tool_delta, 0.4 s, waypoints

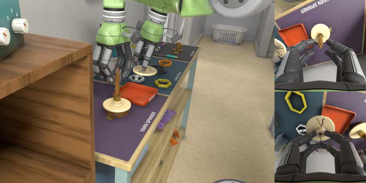R 27 289 823, -26 97 6, -22 0 -98, 19, tips 18 -17 146, 18 18 146, -18 6 142, -18 -6 142. L -53 274 674, 0 100 0, -67 0 -74, 29, tips 18 22 146, 18 -23 147, -18 -22 146, -18 22 147. Camera 386, 2 43 90, 100 -5 0

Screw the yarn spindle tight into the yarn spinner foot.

R500500500500500500485t500516493i501476489m500489495r500511495 L505513547500500405497t500498500i500503500m500502500r500497500
